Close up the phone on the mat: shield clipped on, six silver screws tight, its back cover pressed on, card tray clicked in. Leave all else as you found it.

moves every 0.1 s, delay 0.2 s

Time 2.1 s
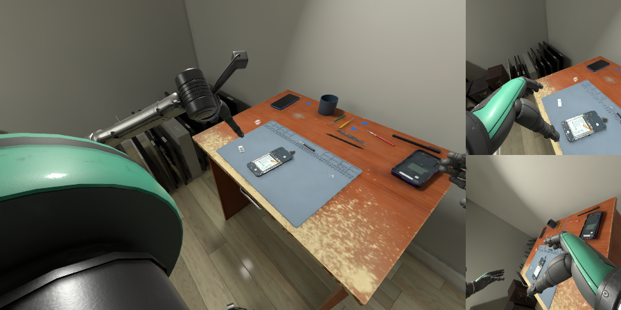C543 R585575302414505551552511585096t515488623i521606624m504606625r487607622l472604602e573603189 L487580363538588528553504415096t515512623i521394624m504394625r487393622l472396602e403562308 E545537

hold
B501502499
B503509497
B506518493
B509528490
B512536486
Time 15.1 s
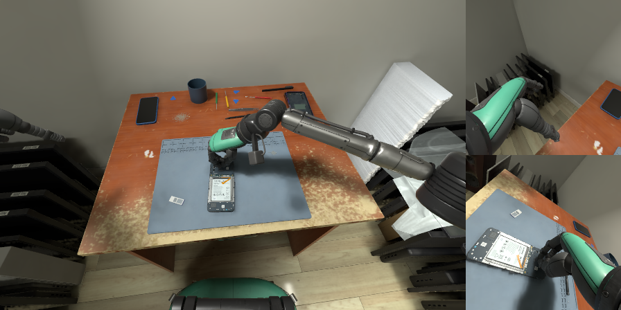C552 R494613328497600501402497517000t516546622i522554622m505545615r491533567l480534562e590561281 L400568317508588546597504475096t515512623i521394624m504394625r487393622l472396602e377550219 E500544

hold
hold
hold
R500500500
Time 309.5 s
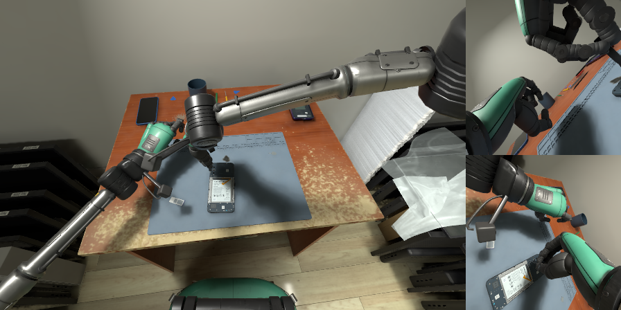C552 R485599321525597497444517581000t515536625i521547622m504552623r491533567l481534562e568520297 L462606350525564573463576447011t517471606i518435608m507456574r490460566l479461560e402586228 E500544

R500499501500501500500
R501497501
R500497501500497500500
R500497500500492500500
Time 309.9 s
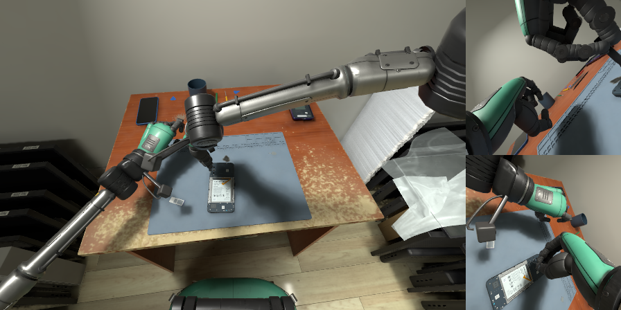C552 R485599321525597496445517581000t515536625i521547622m504552623r491533567l481534562e568520297 L462606350525564573463576447011t517471606i518435608m507456574r490460566l479461560e402586228 E500544

R500498499500482500500
R501498498500472500500
R502499497500460500500e519499496
R503500496500451500500
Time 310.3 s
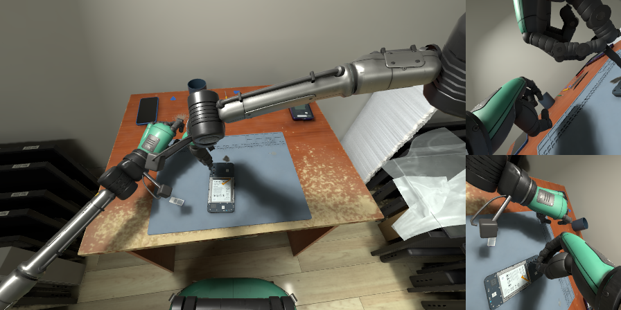C552 R485598321525597501431518571000t515536625i521547622m504552623r491533567l481534562e572520297 L462606350525564573463576447011t517471606i518435608m507456574r490460566l479461560e402586228 E500544

R503500497500449500500
R503499499500451501500
R503500499500452501500
R503500499500452500500e503518500
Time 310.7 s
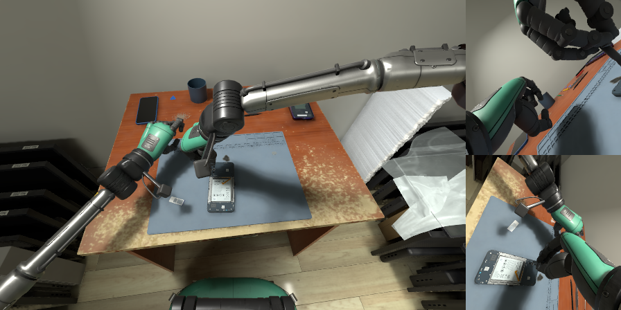C552 R486598320520597516403518515000t515536625i521547622m504552623r491533567l481534562e578521295 L462605350525564573463576447011t517471606i518435608m507456574r490460566l479461560e402586228 E500544

R503500500500451500500
R503500500500448500500
R504501500500446500500e481518505
R504500501500445500500e475511506
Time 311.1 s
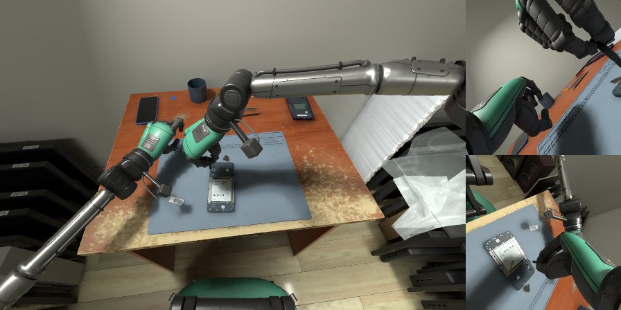C552 R487598320506597525414518452000t515536625i521547622m504552623r491533567l481534562e578529295 L462605350525564573463576447011t517471606i518435608m507456574r490460566l479461560e402586228 E500544

R503499502500448500500e471507506
R502500502500456500500
R501500502500470500500
R501500501500488500500
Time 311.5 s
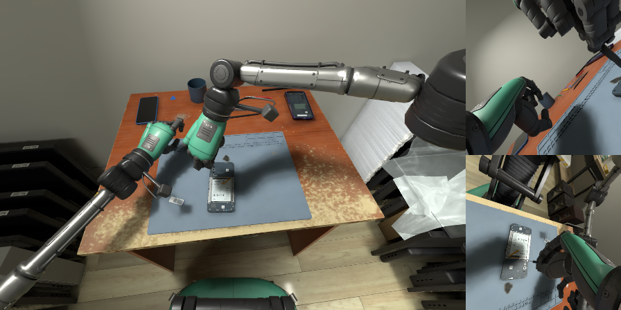C552 R487598321488597522468517407000t515536625i521547622m504552623r491533567l481534562e568533297 L462605350525564573463576446011t517471606i518435608m507456574r490460566l479461560e402586228 E500544

R500501500501501499500
R500501500501507499500
R500501500500508500500
R500500500500507500500
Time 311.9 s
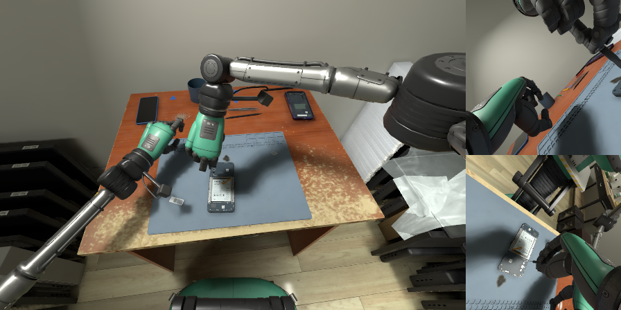C552 R487598321485597520483517403000t515536625i521547622m504552623r491533567l481534562e567534297 L462605350525564573463576447011t517471606i518435608m507456574r490460566l479461560e402586228 E500544

R500501499500505500500
hold
hold
hold
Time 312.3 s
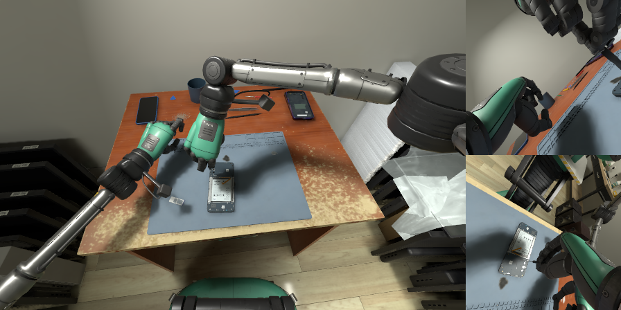C552 R487599321487597521474517405000t515536625i521547622m504552623r491533567l481534562e568534297 L462605350525564573463576447011t517471606i518435608m507456574r490460566l479461560e402586228 E500544

R500499500500502500500
R499499500500504500500e502496500
R499500500500505500500
R500500499500504500500
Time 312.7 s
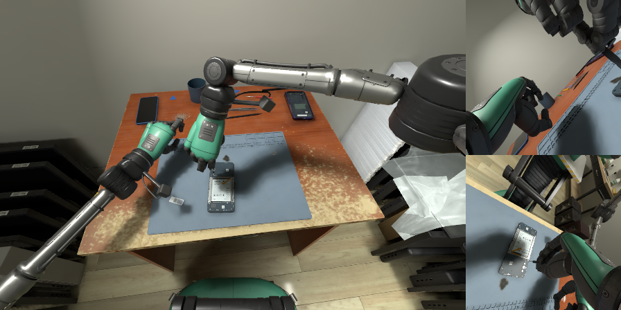C552 R487599321487597522471517406000t515536625i521547622m504552623r491533567l481534562e568534297 L462605350525564573463576447011t517471606i518435608m507456574r490460566l479461560e402586228 E500544

hold
hold
hold
R500500500500502500500
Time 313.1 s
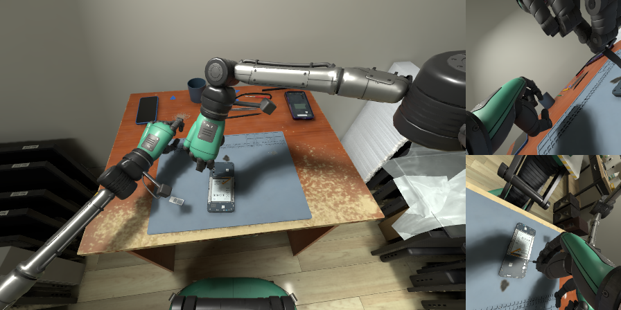C553 R487599321488597522469517407000t515536625i521547622m504552623r491533567l481534562e569533297 L462605350525564573463576447011t517471606i518435608m507456574r490460566l479461560e402586228 E500544

R500499500500504500500
R500500500500505500500
R500500500500504500500
hold
hold
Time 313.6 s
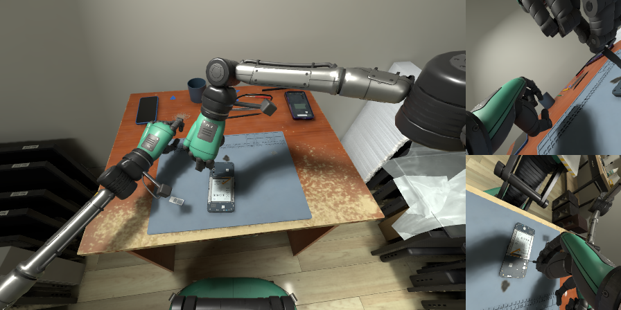C553 R487599321489597522464517408000t515536625i521547622m504552623r491533567l481534562e570533297 L462605350525564573463576447011t517471606i518435608m507456574r490460566l479461560e402586228 E500544

R499499500500502500500
R499499499500504500500
R500499499500505500500
R500500499500504500500
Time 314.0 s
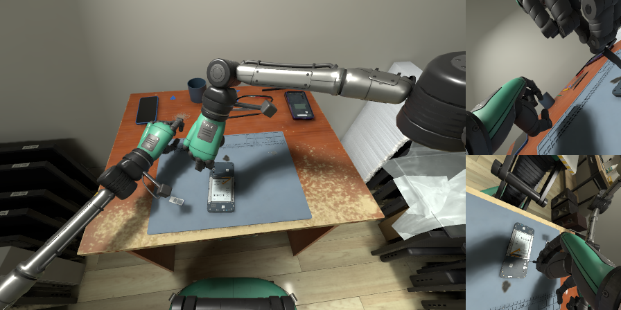C553 R487599321490597523461517410000t515536625i521547622m504552623r491533567l481534562e570533297 L462605350525564573463576447011t517471606i518435608m507456574r490460566l479461560e402586228 E500544

hold
hold
hold
R500499500500502500500
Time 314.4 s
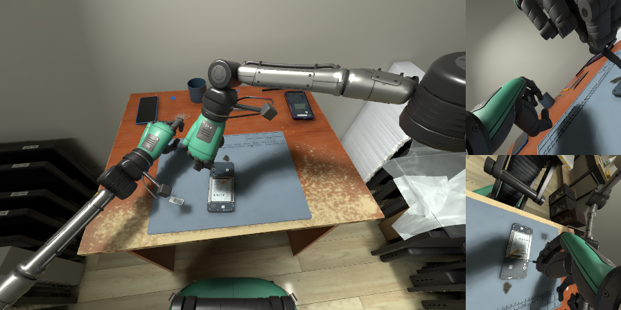C552 R487599321491597523457517411000t515536625i521547622m504552623r491533567l481534562e571533297 L462605350525564573463576447011t517471606i518435608m507456574r490460566l479461560e402586228 E500544

R500499500500504500500
R500499500500504500500
R500500500500504500500
hold
hold
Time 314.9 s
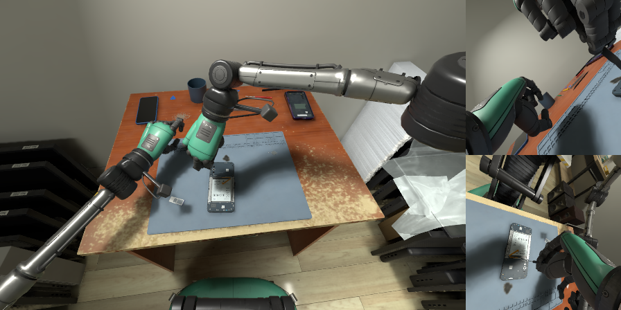C553 R487598321492597523453517414000t515536625i521547622m504552623r491533567l481534562e572533297 L462605350525564573463576447011t517471606i518435608m507456574r490460566l479461560e402586228 E500544

hold
hold
R501501500
hold
R500501500
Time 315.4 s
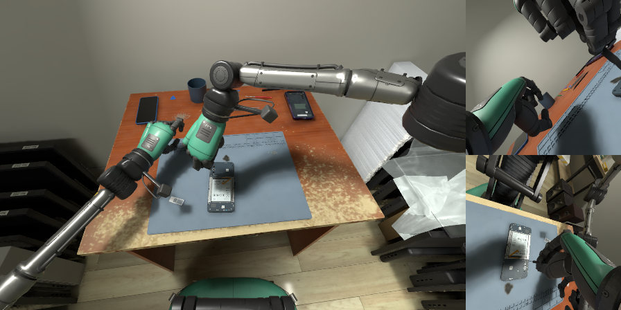C553 R487599321492597523452517414000t515536625i521547622m504552623r491533567l481534562e572533297 L462605350525564573463576447011t517471606i518435608m507456574r490460566l479461560e402586228 E500544

hold
hold
hold
hold
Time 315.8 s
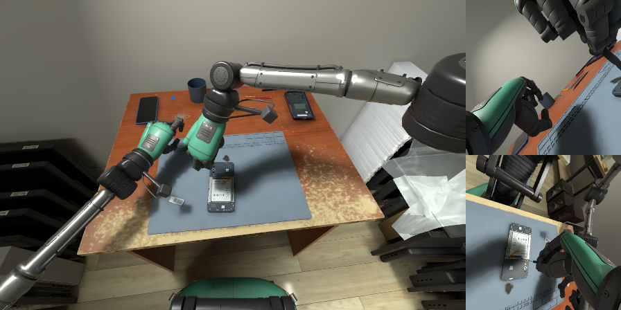C552 R487599321492597524452517414000t515536625i521547622m504552623r491533567l481534562e572533297 L462605350525564573463576447011t517471606i518435608m507456574r490460566l479461560e402586228 E500544

hold
hold
hold
hold
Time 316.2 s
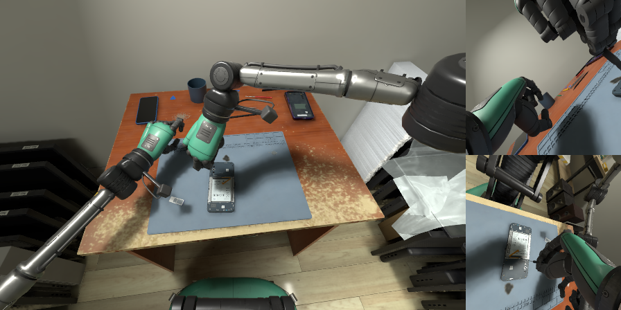C552 R487599321492597524452517414000t515536625i521547622m504552623r491533567l481534562e572533297 L462605350525564573463576447011t517471606i518435608m507456574r490460566l479461560e402586228 E500544

hold
R500499500
R500498500
R500498499500502500500
R500499499500504500500
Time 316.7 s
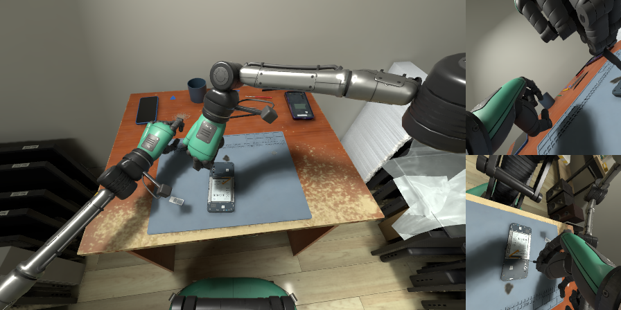C552 R487599321492597524452517414000t515536625i521547622m504552623r491533567l481534562e572533297 L462605350525564573463576447011t517471606i518435608m507456574r490460566l479461560e402586228 E500544

R500500500500504500500
R500500500500504500500
hold
hold
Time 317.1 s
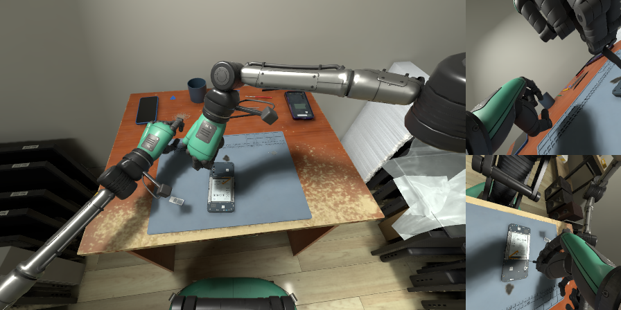C553 R487599321493597524448517416000t515536625i521547622m504552623r491533567l481534562e573533296 L462605350525564573463576447011t517471606i518435608m507456574r490460566l479461560e402586228 E500544

hold
hold
R500500500
R500501500
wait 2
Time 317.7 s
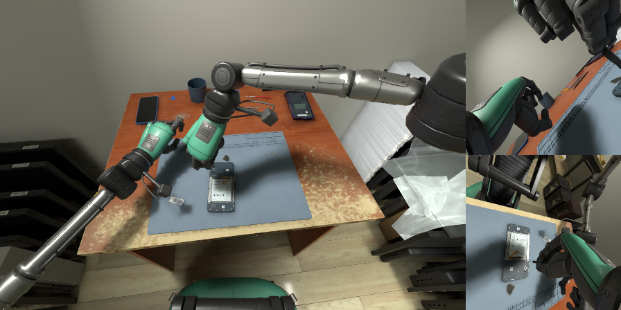C553 R487599321494597524447517417000t515536625i521547622m504552623r491533567l481534562e573533296 L462605350525564573463576447011t517471606i518435608m507456574r490460566l479461560e402586228 E500544

hold
hold
R500500499500504500500e503495499
R500500498500509500500
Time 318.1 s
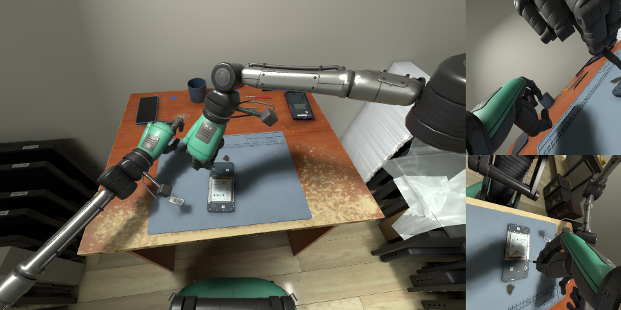C552 R487599321494597524447517417000t515536625i521547622m504552623r491533567l481534562e573533296 L462605350525564573463576447011t517471606i518435608m507456574r490460566l479461560e402586228 E500544

R500500498500514500500
R500501499500516500500
R499500499500517500500
R499500499500518500500
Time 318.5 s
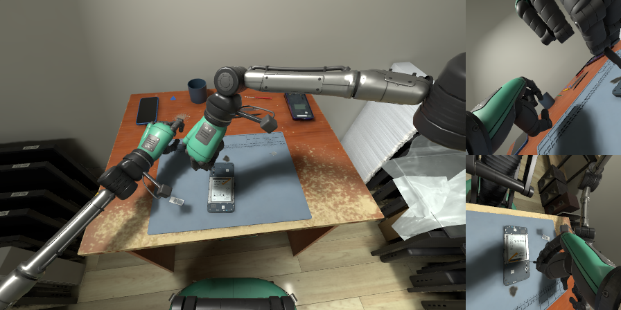C552 R487599320498597525434517427000t515536625i521547622m504552623r491533567l481534562e576532296 L462605350525564573463576447011t517471606i518435608m507456574r490460566l479461560e402586228 E500544

R499499500500518500500
R498499500500518500500e505491499
R499500500500515500500
R499500500500512500500
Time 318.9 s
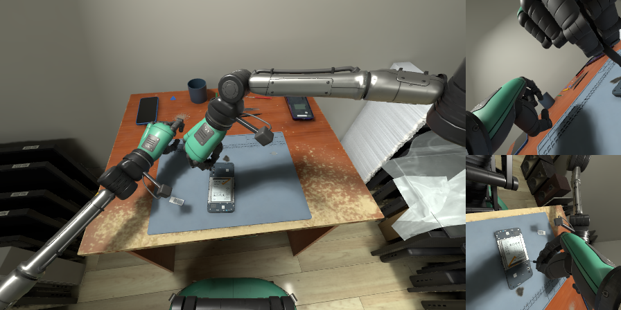C552 R487599320504597524418517446000t515536625i521547622m504552623r491533567l481534562e578529295 L462605350525564573463576447011t517471606i518435608m507456574r490460566l479461560e402586228 E500544

R500500500500507500500
hold
hold
hold
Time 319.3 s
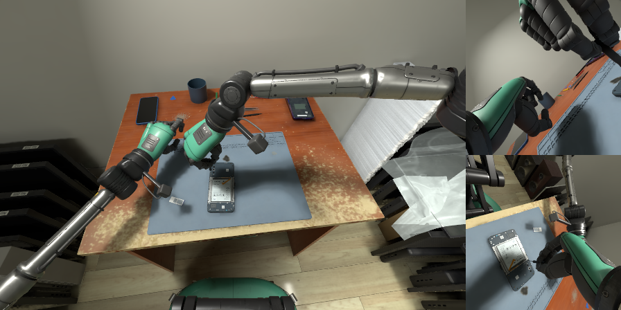C552 R487599320507597524412517456000t515536625i521547622m504552623r491533567l481534562e579528295 L462605350525564573463576447011t517471606i518435608m507456574r490460566l479461560e402586228 E500544

hold
hold
hold
hold
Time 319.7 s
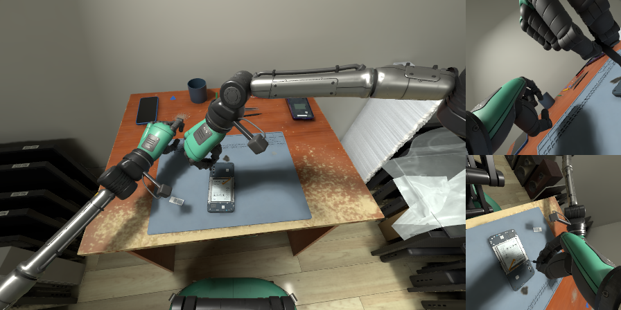C552 R487599320507597524412517455000t515536625i521547622m504552623r491533567l481534562e579528295 L462605350525564573463576447011t517471606i518435608m507456574r490460566l479461560e402586228 E500544

hold
hold
hold
hold
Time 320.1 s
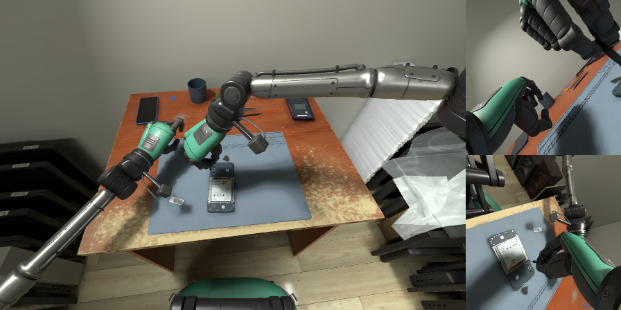C552 R487599320507597524412517455000t515536625i521547622m504552623r491533567l481534562e579528295 L462605350525564573463576447011t517471606i518435608m507456574r490460566l479461560e402586228 E500544

hold
hold
hold
hold
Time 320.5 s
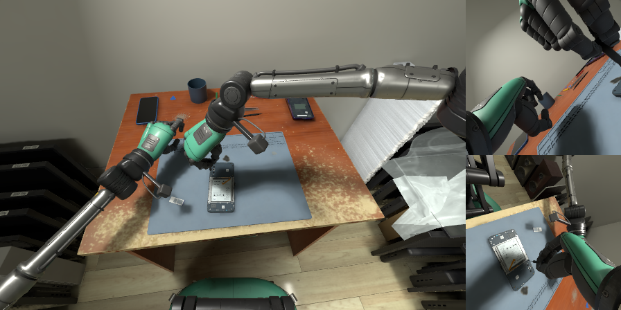C552 R487599320507597524412517455000t515536625i521547622m504552623r491533567l481534562e579528295 L462605350525564573463576447011t517471606i518435608m507456574r490460566l479461560e402586228 E500544

hold
hold
hold
hold
hold
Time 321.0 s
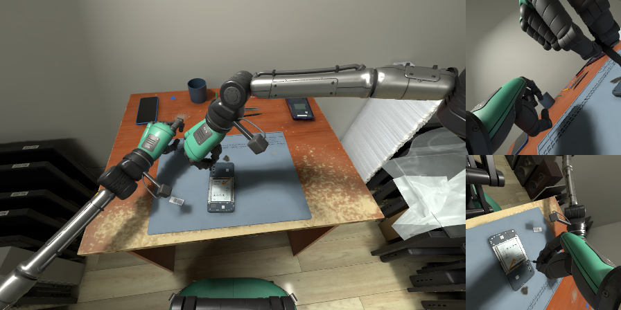C552 R487599320507597524412517455000t515536625i521547622m504552623r491533567l481534562e579528295 L462605350525564573463576447011t517471606i518435608m507456574r490460566l479461560e402586228 E500544

hold
hold
hold
hold
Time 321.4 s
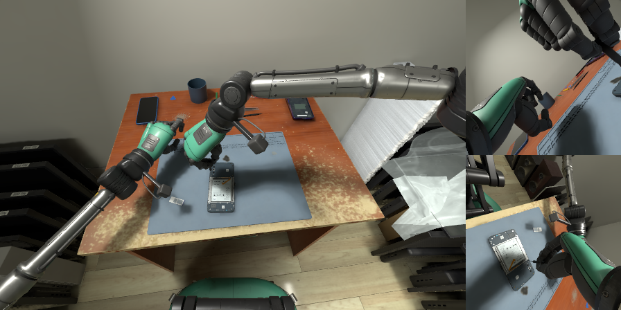C552 R487599320507597524412517455000t515536625i521547622m504552623r491533567l481534562e579528295 L462605350525564573463576447011t517471606i518435608m507456574r490460566l479461560e402586228 E500544

hold
hold
hold
hold
R500498500500501500500
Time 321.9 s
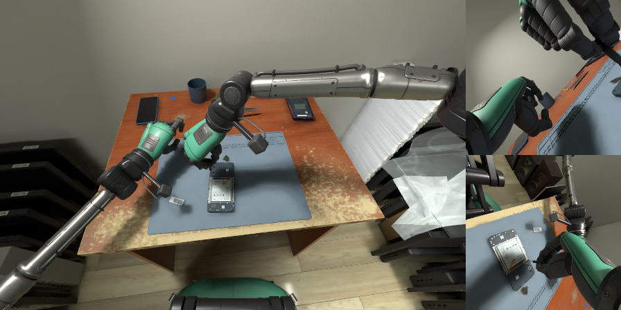C552 R487599320507597524412517455000t515536625i521547622m504552623r491533567l481534562e579528295 L462605350525564573463576447011t517471606i518435608m507456574r490460566l479461560e402586228 E500544

R500497501
R500497501500498500500
R500498500500492500500
R501498500500485500500
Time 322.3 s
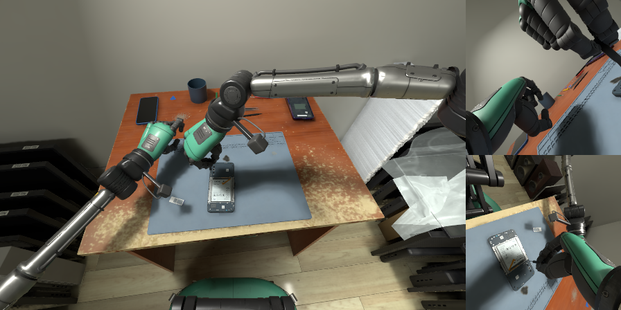C552 R487598320507597524412517455000t515536625i521547622m504552623r491533567l481534562e579528295 L462605350525564573463576447011t517471606i518435608m507456574r490460566l479461560e402586228 E500544

R501499500500478500500e493506502
R502499501500470500500
R502500501500463500500
R502500501500459500500e479508504
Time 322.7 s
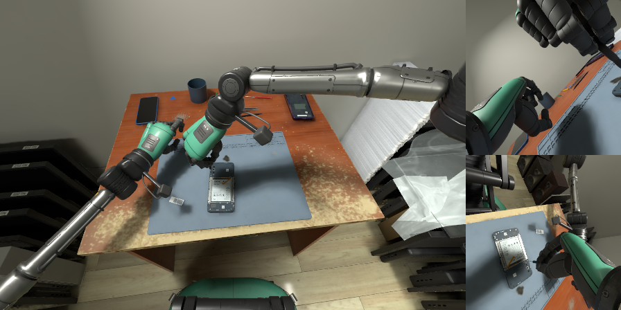C552 R487598320500597525429517432000t515536625i521547622m504552623r491533567l481534562e576530296 L462605350525564573463576447011t517471606i518435608m507456574r490460566l479461560e402586228 E500544

R502500502500459500500
R502500502500465500500
R501500501500473500500
R501500501
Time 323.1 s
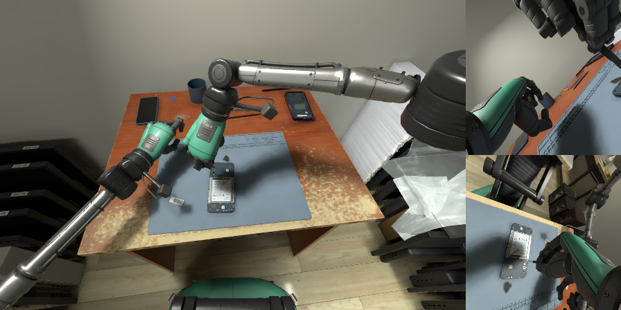C552 R487598321488597522469517406000t515536625i521547622m504552623r491533567l481534562e568533297 L462605350525564573463576447011t517471606i518435608m507456574r490460566l479461560e402586228 E500544

R500501500501498500500
R500501499500505500500
R500501499500508500500e505497500
R500501500500508500500
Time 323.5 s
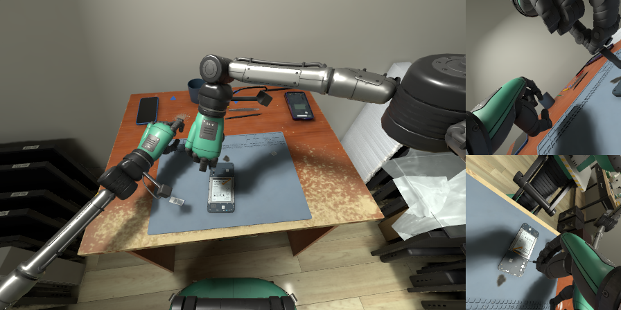C552 R487599321484597520484517403000t515536625i521547622m504552623r491533567l481534562e566534297 L462605350525564573463576447011t517471606i518435608m507456574r490460566l479461560e402586228 E500544

R500500500500507500500
hold
hold
R500500500
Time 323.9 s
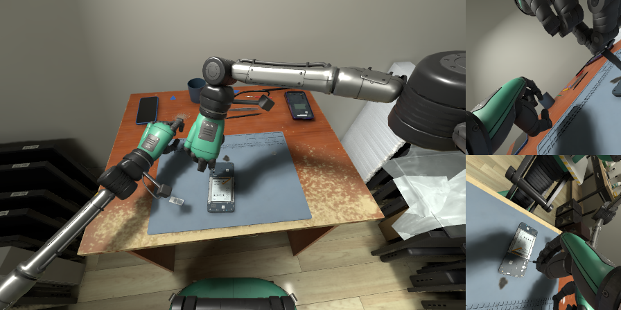C552 R487599321487597521474517405000t515536625i521547622m504552623r491533567l481534562e568533297 L462605350525564573463576447011t517471606i518435608m507456574r490460566l479461560e402586228 E500544

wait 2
R500500499500502500500
R500500499500504500500
R500500499500506500500
R500500500500507500500
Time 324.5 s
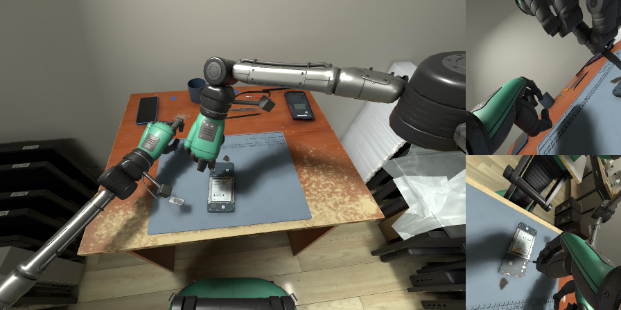C552 R487599321487597521473517405000t515536625i521547622m504552623r491533567l481534562e568533297 L462605350525564573463576447011t517471606i518435608m507456574r490460566l479461560e402586228 E500544

R500500500500508500500
R500500499500510500500
R500500499500513500500
R499500499500516500500
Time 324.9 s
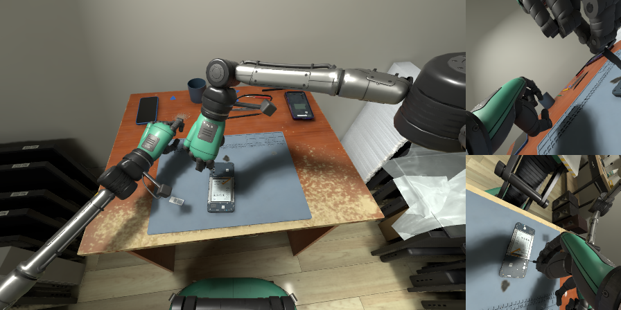C552 R487599321489597522463517409000t515536625i521547622m504552623r491533567l481534562e570533297 L462605350525564573463576447011t517471606i518435608m507456574r490460566l479461560e402586228 E500544

R499500499500517500500e509494498
R499500499500517500500
R499500499500517500500
R499500499500517500500
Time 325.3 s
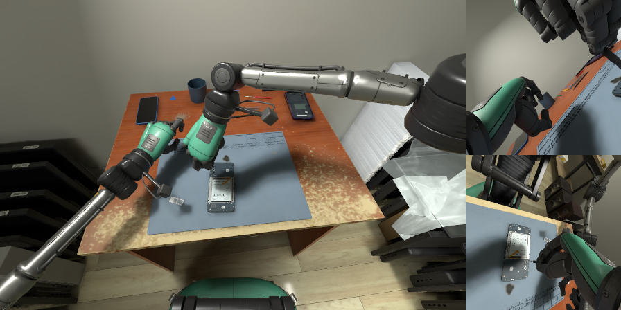C552 R487599321495597524442517420000t515536625i521547622m504552623r491533567l481534562e574532296 L462605350525564573463576447011t517471606i518435608m507456574r490460566l479461560e402586228 E500544

R499500499500517500500
R499500499500517500500
R499500500500517500500
R499500500500517500500e505491499
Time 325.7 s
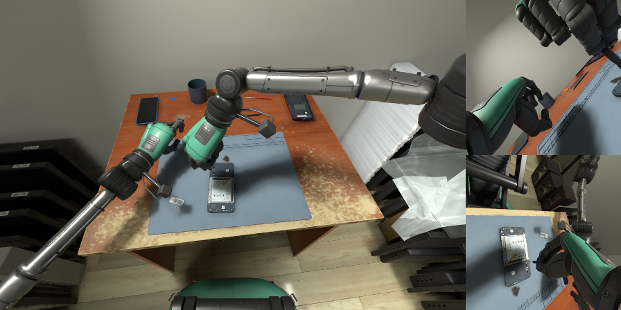C552 R487599320501597525424517437000t515536625i521547622m504552623r491533567l481534562e577531296 L462606350525564573463576447011t517471606i518435608m507456574r490460566l479461560e402586228 E500544

R499500500500517500500
R499499500500517500500
R499499499500515500500
R499499499500512500500
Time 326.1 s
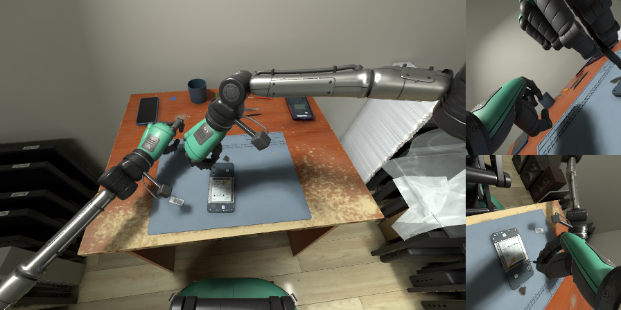C552 R487599320507597524413517454000t515536625i521547622m504552623r491533567l481534562e579527295 L462606350525564573463576447011t517471606i518435608m507456574r490460566l479461560e402586228 E500544

hold
hold
hold
hold
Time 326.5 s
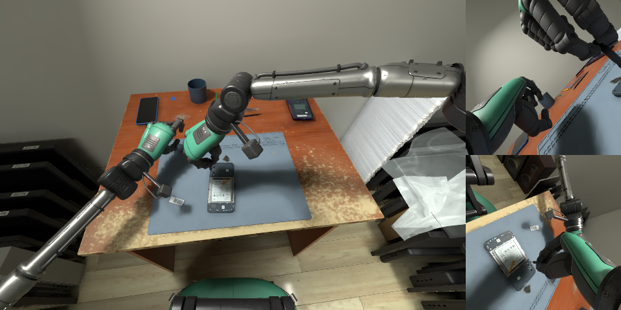C552 R486599320510597523407517466000t515536625i521547622m504552623r491533567l481534562e579526295 L462605350525564573463576447011t517471606i518435608m507456574r490460566l479461560e402586228 E500544

hold
hold
R500500500500505500500
R499500500500509500500
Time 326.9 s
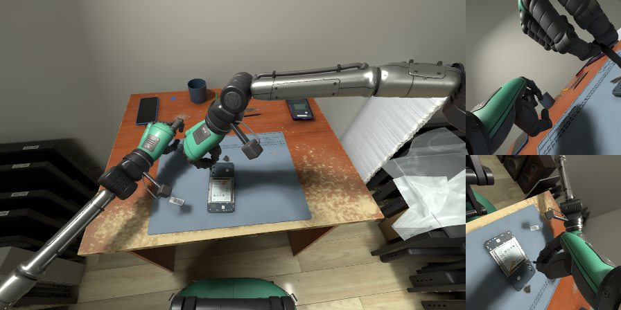C552 R486599320510597523408517466000t515536625i521547622m504552623r491533567l481534562e579526295 L462605350525564573463576447011t517471606i518435608m507456574r490460566l479461560e402586228 E500544

R499499500501514500500
R499499500501516500500e499488500
R499500500500518500500
R498500500500518501500
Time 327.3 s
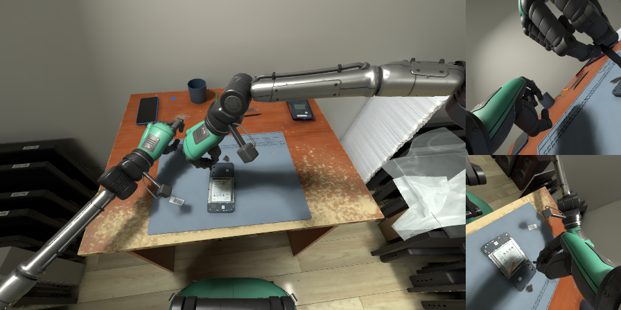C552 R486599320513597522404518480000t515536625i521547622m504552623r491533567l481534562e579523295 L462605350525564573463576447011t517471606i518435608m507456574r490460566l479461560e402586228 E500544

R498499500500518500500
R499499501500518500500
R499500500500519500500e493491501
R499500501500519500500
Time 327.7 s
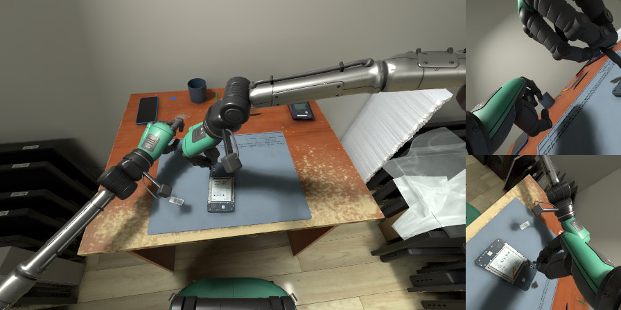C552 R486599320518597518402517504000t515536625i521547622m504552623r491533567l481534562e578520295 L462605350525564573463576447011t517471606i518435608m507456574r490460566l479461560e402586228 E500544

R499499501500518500500
R499500501500518500500
R499500500500518500500
R499499500500518500500
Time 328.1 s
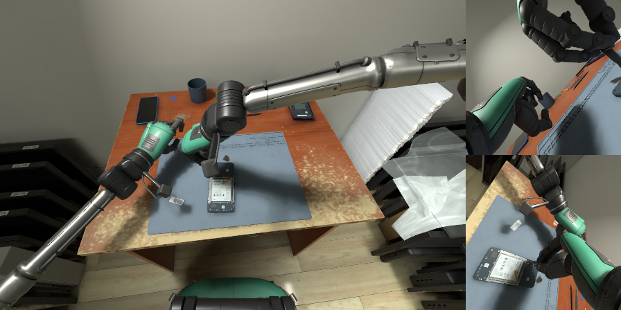C552 R486599320522597512406517529000t515536625i521547622m504552623r491533567l481534562e576518295 L462605350525564573463576447011t517471606i518435608m507456574r490460566l479461560e402586228 E500544

R499499501500518500500
R499500501500518500500e490499502
R499500501500516500500
R500500500500512500500
